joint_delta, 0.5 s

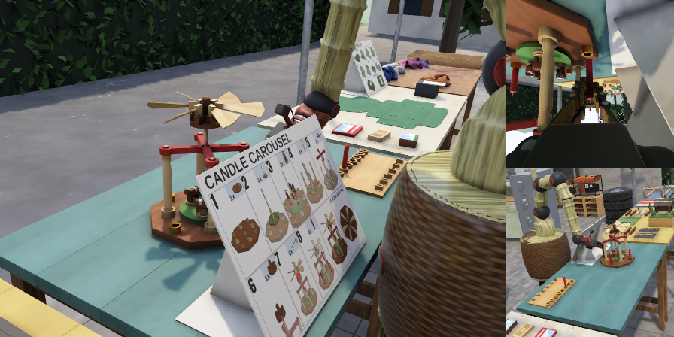R joints 42 19 51 99 77 60 13, 481 -91 112, 50 69 -53, -81 59 0, 12. Torso joints 318. Base. Camera 352 740 500, 13 -92 -38, -99 -16 5

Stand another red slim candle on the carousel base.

R502509508490508498480488 B500500500
